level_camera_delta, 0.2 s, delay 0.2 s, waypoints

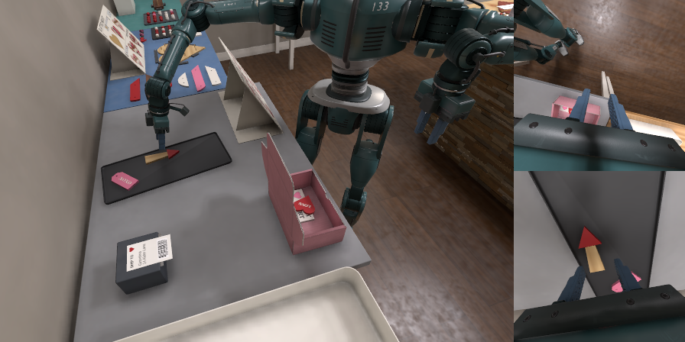R -387 668 827, -23 97 -10, 38 0 -92, 53. L 392 469 570, -2 100 0, 34 1 -94, 34. Base. Camera 756, -4 71 70, 100 5 0

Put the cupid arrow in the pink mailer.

R485503502500502501500 L500500500500500500500 B500500500
